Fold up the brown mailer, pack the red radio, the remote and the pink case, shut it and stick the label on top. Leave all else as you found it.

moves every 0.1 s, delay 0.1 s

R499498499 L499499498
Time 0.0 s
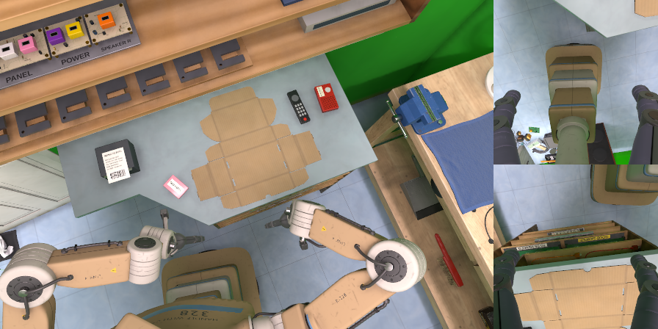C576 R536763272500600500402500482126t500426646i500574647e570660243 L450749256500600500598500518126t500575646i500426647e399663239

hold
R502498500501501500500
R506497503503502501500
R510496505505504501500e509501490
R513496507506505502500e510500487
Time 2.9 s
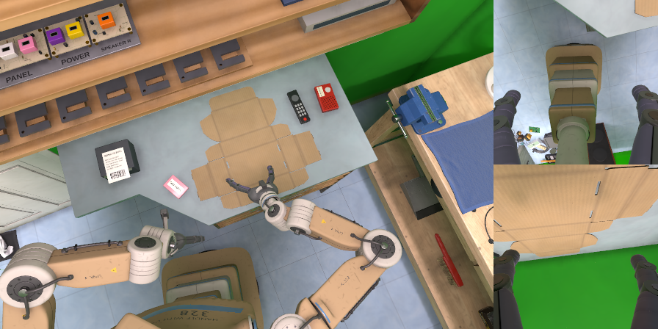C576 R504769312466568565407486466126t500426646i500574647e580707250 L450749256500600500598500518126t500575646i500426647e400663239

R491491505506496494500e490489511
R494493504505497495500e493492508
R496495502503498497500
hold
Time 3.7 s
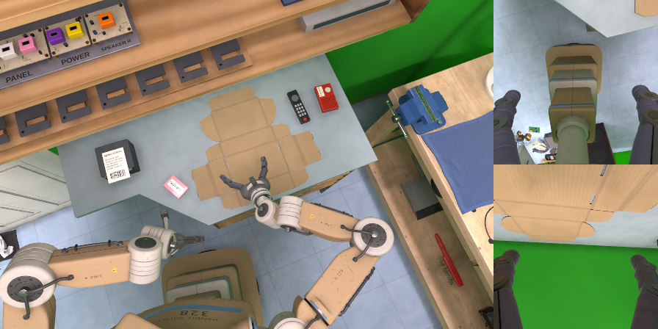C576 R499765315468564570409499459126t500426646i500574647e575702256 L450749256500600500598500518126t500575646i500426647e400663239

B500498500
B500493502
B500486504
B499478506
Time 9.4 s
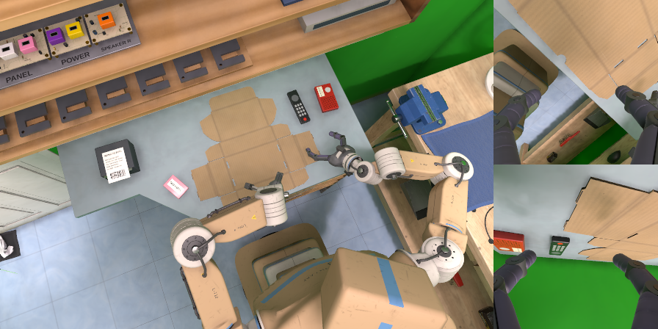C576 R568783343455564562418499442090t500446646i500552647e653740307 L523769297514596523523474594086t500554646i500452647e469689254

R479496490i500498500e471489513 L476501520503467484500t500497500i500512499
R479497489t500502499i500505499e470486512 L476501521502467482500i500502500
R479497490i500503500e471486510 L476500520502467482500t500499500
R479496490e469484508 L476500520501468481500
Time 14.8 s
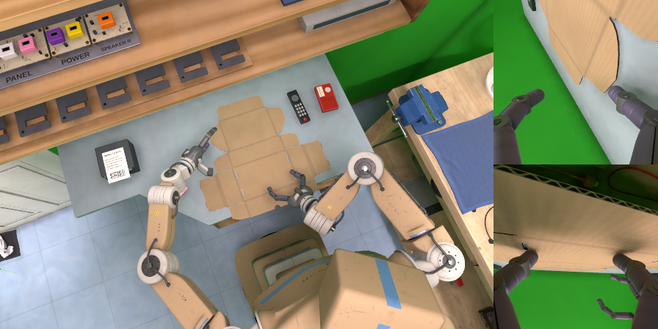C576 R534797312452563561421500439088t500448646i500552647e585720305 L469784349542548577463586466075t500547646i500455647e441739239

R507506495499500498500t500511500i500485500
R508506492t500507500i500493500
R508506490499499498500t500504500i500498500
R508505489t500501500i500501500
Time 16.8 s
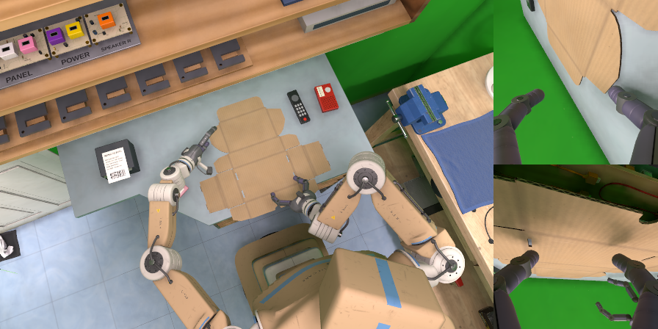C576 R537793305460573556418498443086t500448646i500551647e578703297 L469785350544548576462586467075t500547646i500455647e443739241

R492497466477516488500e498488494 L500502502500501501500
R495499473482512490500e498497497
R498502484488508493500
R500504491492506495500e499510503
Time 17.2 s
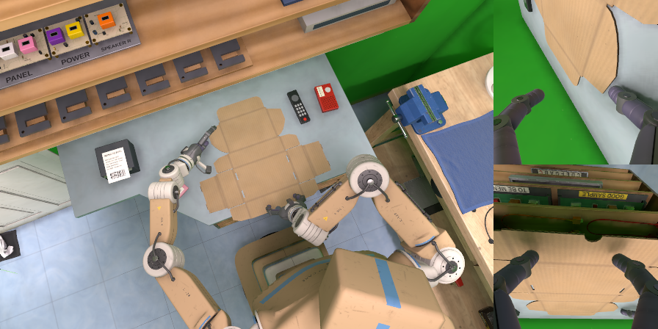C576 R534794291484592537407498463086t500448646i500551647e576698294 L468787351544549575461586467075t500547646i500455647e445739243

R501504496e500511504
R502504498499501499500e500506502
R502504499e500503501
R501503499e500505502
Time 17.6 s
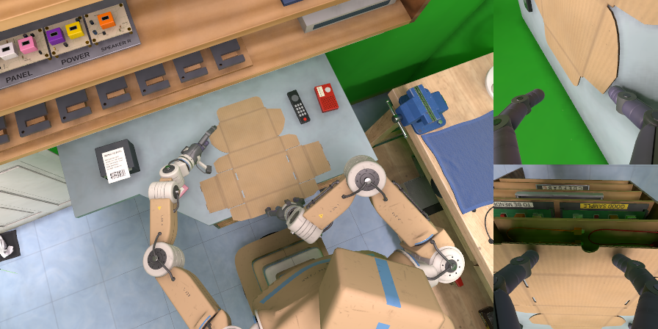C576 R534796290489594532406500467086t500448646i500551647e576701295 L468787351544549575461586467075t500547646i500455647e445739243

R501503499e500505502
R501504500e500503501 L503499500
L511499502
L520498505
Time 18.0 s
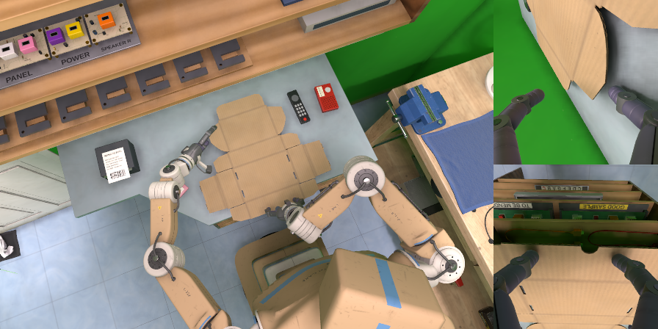C576 R534797290488594532406500467086t500448646i500550646e576703295 L469787352544549575461586467075t500547646i500455647e445739243

L528498508
L534498510
L529498508
Ri500501501 L521499505t500497500i500502500
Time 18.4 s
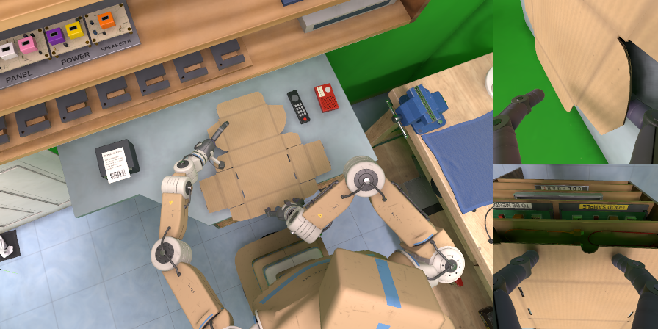C576 R534797290488594532406500467086t500448646i500550646e576703295 L481786356545549575461586467075t500547646i500455647e450740247

R501494499i500501501 L511499501501500500500t500494499i500510499
R501487500 L503499499t500490499i500516498
R501484504502499501500e505486500 L501499497502501501500i500514498
R501485510504497503500i500499500e506481498 L501499496502502502500t500487499i500516498
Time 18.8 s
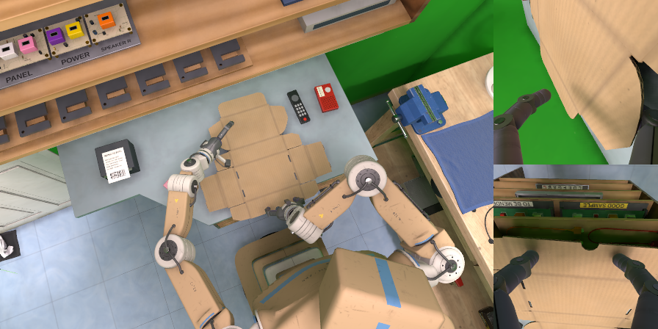C576 R534794290488594533406500466087t500448646i500552647e576701295 L484787357545548576461586468057t500539646i500466646e452741248

R502489519509494506500e507486500 L501498496502502502500t500500501i500494501
R502493527515491509500 L500498497503502501500t500501501i500493502
R501497530518489510500 L500499497503502501500t500504501
R501499531519489510500 L500499497502502501500t500499500i500500501
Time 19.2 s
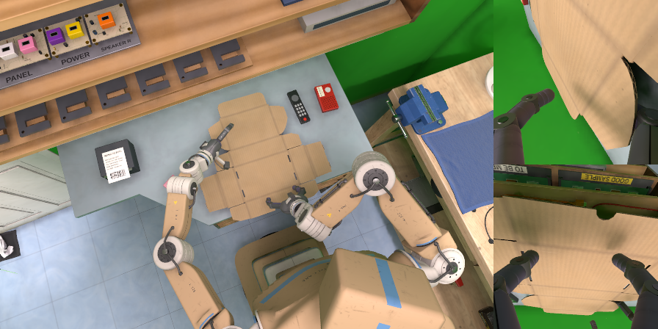C576 R534790300475585546410497456086t500448646i500551647e579695295 L484787356546546576459587473054t500536646i500466646e451741247

R502504530520490510500 L501499496502502501500t500498500
R502509526519491509500 L501499497t500499500i500504500
R501512516512494506500e499527508 L500500498t500493499i500510498
R501513507505497502500e504526511 L500500498t500485496i500521494
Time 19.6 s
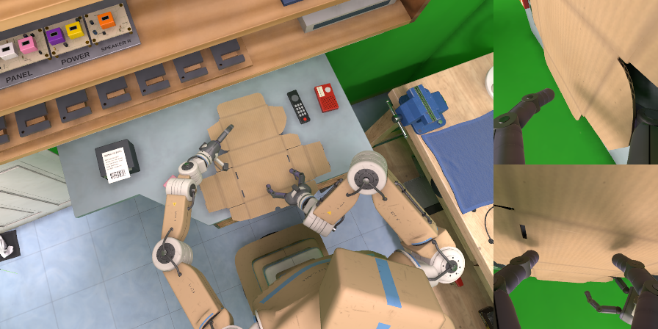C576 R533793313457566561418499443086t500448646i500551647e578701297 L484787355547545576457587476050t500535646i500468647e450742246

R502511502e506520510 L501501498t500478493i500530489
R502508499e506514507 L500501498t500481494i500525490
R502508498 L500500498t500504503i500489505
R502509498i500499499 Lt500512506
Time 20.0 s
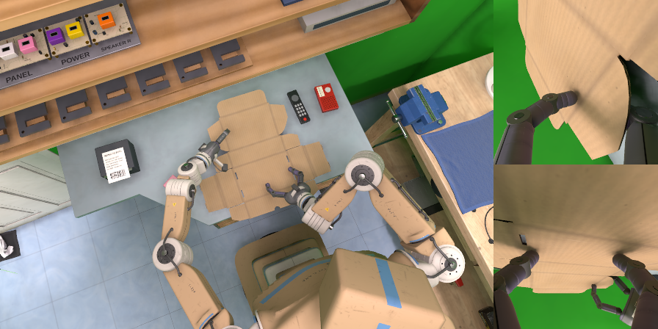C576 R533796314455564563419500442087t500448646i500552647e579709300 L483789355547545576457587476005t500516641i500495638e450743246

R502508498 L501498499500500501500t500512505i500479508
R502507498499500499500i500499500 Lt500507502i500491502
Lt500503501i500497500
Lt500500501
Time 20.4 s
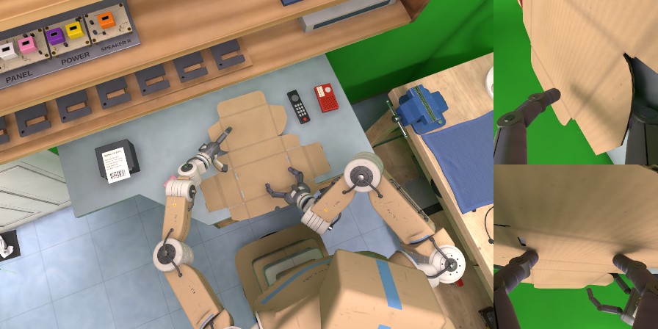C576 R533797315455563563418500442087t500448646i500552646e579711300 L483789354547545576457587476040t500531647i500474647e450743246

Lt500498500
L501497498502502501500t500495498i500503499
L503492497508508504500t500487496i500513497
Ri500498502 L505488494514513508500t500481493i500522492
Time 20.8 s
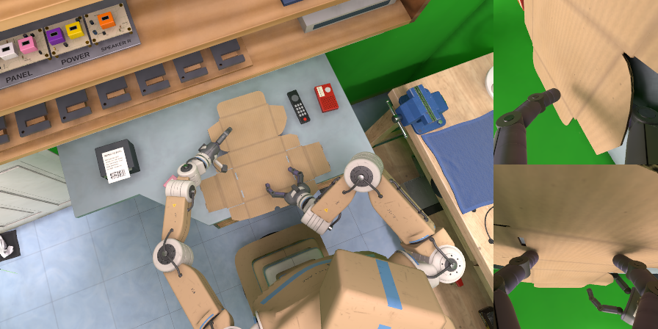C576 R533797315455563563418500442087t500448646i500552646e579711300 L484788354549543576455587480037t500529647i500475646e450743246

L504483490520515511500t500475490i500531486
Rt500501501 L504481486525517512500t500483493i500520490
L504480483527518513500t500507504i500485507
L505481480528518514500t500508505i500480509
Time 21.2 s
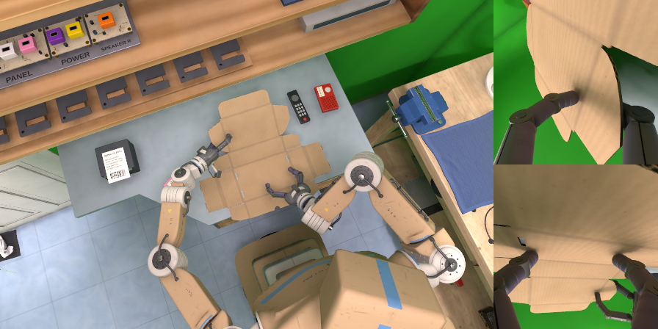C576 R533797314455563563419500442087t500448646i500551647e579711300 L485781350561527574441578520001t500514642i500496639e446744242

L506481478528518517500t500509505i500478509
L507482476528518519500i500492503
L507484475528517519500i500501500
L507487474527516519500t500498500
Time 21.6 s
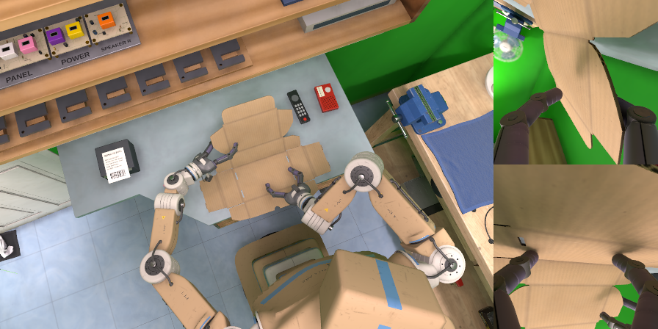C576 R533797314455563563419500442087t500448646i500551647e579711300 L488773339575516565436543564032t500525648i500477648e441743238

L508491473527515518500t500497499
L508493472527515518500t500495498
L507496472526515517500t500495498
Rt500502500 L507499473525513516500t500495498
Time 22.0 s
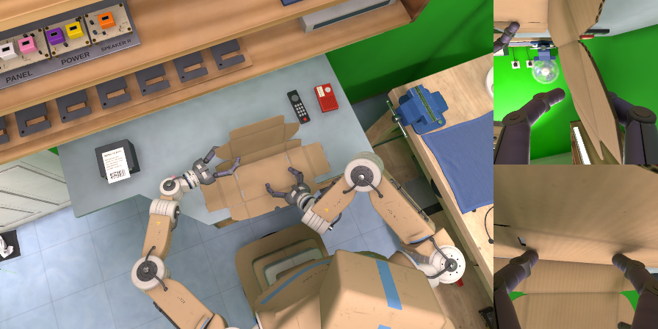C576 R533797314455563563419500442087t500448646i500551647e579711300 L491770327584514552448494585028t500524647i500480647e437738234

L508502473523510516500t500495499e491484493
L508504472521509517500t500495499e490480492
L508506472521509517500t500495499e491484491
L507509474520508517500t500496498
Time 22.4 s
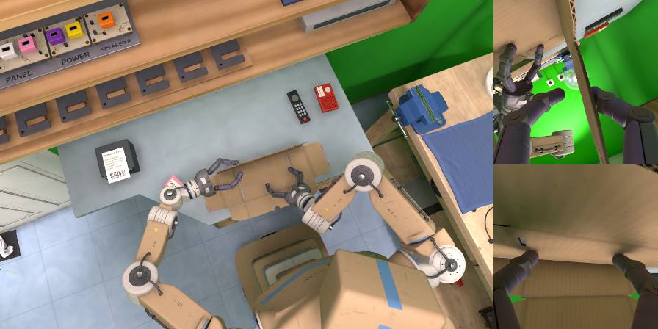C576 R533797314454563563419500442087t500448646i500551647e580711300 L494772315587519545468453582025t500521647i500480647e432731230

Rt500502501 L506512476519508517500t500496498
Ri500498500 L506515477519510517500
L506516479519511518500
L505516482517510517500e498494497
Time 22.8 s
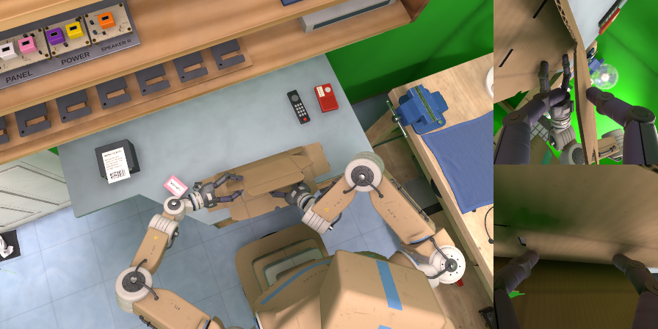C576 R533797314455563563419500442087t500448646i500551647e580711300 L496778305587529540494425566023t500520646i500480647e429726226

L504514487514508513500
L503509491509506509500t500498500
L501504496504503505500t500498500
hold
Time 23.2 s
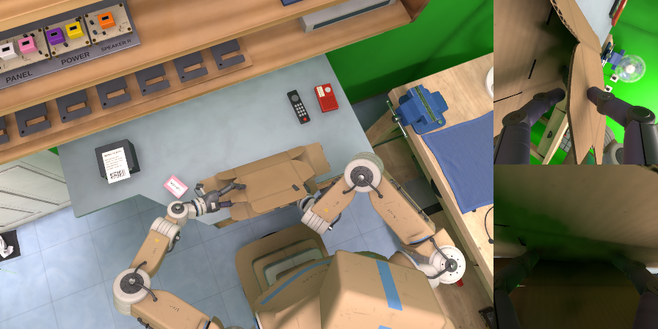C576 R533797315455563563418500442087t500448646i500551646e579711300 L497784300585537537514415551025t500521646i500480647e429723225

L502500499
Ri500497501
L501495503495498496500
L499484513485492486500t500495498
L497474525475486477500
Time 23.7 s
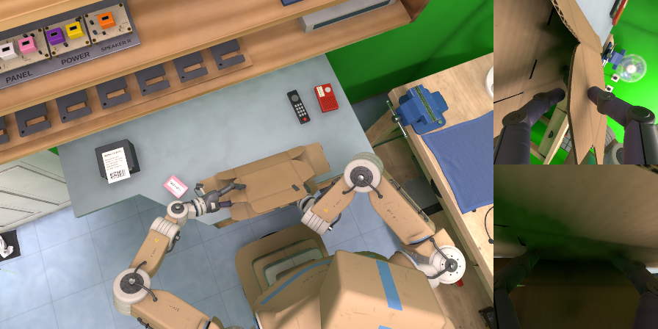C576 R533797314455563564419500442087t500448646i500551646e579711300 L497783300586536537513416553024t500521646i500480647e429724225

L493472535468484472500
L491477541465484471500t500499500
Rt500503500 L489484545463483470500t500500501
L484491544461482470500t500501501
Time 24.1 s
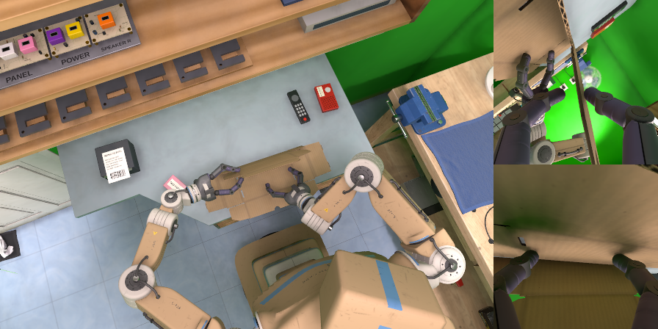C576 R533797314455563563419500442087t500448646i500551646e579711300 L494772315588520544470452582021t500518645i500480647e432732229

L478498537463481473500t500502501
L471502525469483480500t500502500
L463502508481489487500t500502500
R502504498i500496502 L462501490492494494500t500498500i500504499
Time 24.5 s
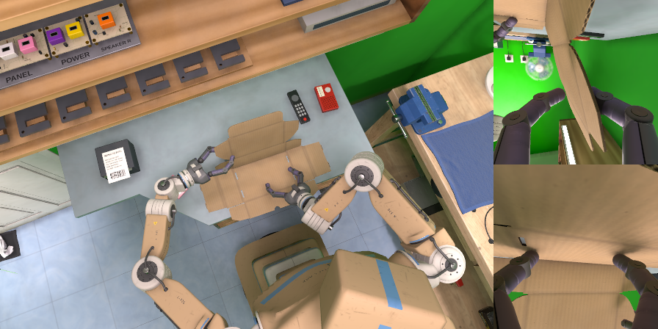C576 R533797315455563563419500442087t500448646i500552646e579711300 L483771331581514557441516579023t500519646i500480647e437739233

R502496498 L468499474497497498500t500490497i500514495
R502490499497501498500 L481497461t500498500i500504499
R500490502493503497500t500499500i500498500 L499496450t500490496i500516494
R498494504488504495500i500501499 L514496445501500502500t500503501i500496502
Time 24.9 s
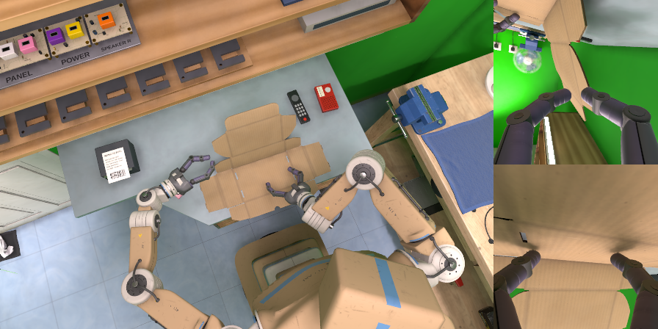C576 R533795315456565562418500442082t500451646i500549648e581708301 L469772322578514561438526574009t500514644i500488644e430739222

R496495507483506493500t500498500i500503499 L520497445502499504500
R494494508480507491500 L522498445503498505500t500505503
R493494508479507490500 L523501447503498504500
R493496509479508490500 L524504447503498504500
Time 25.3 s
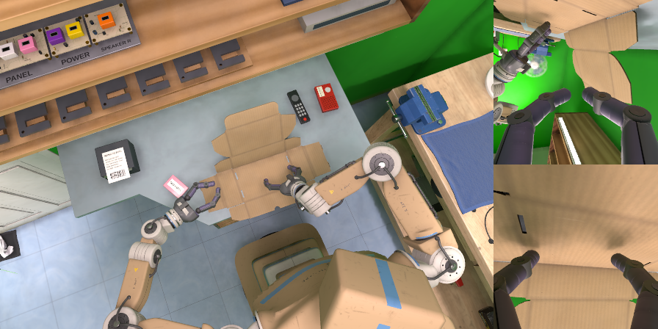C576 R531794318469582548413496451085t500449646i500550647e589703305 L476771298575516564434521573014t500516645i500486646e423735198

R493497510480509490500 L526508447503498505500
R495499508482508490500 L527512450503498505500
R497502506484507490500 L528515452502498504500
R497503505488506493500 L529517454502498504500
